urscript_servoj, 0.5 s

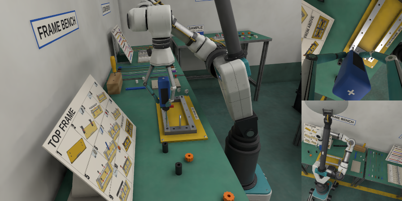R joints 146 4 -91 96 -53 88 85, 379 159 149, 0 0 -100, -99 -12 0, 39, tips 0 -21 197, 21 17 198, -28 9 198. Torso joints 129. Base. Camera 344 847 510, 11 -88 -46, -99 -9 -7
servoj([2.5415, 0.0624, -1.5827, 1.6734, -0.9302, 1.5405, 1.4783])
rq_move(199)
set_thumb([0.000, -0.021, 0.197])
set_index([0.021, 0.017, 0.198])
set_middle([-0.028, 0.009, 0.198])
set_torso([0.129])
set_base([0.000, 0.000, 0.0000])

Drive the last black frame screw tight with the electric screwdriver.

servoj([2.5440, 0.0633, -1.5813, 1.6731, -0.9289, 1.5413, 1.4807])
rq_move(221)
set_thumb([-0.001, -0.017, 0.196])
set_index([-0.003, 0.006, 0.190])
set_middle([0.004, 0.008, 0.189])
set_base([0.000, 0.000, -0.0001])
